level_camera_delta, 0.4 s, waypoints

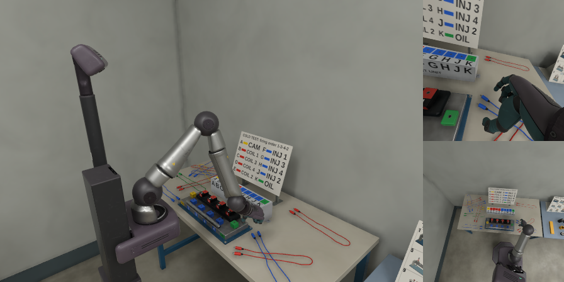R 160 778 1071, -10 93 37, 94 -3 33, 46, tips 14 5 122, 15 88 122, 6 44 74, -10 40 66, -21 39 60. Base. Camera 903, -1 32 95, 100 4 0

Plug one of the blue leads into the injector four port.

R500500500500500500501t500500500i500500500m500500500r500500500l500500500 B489451504
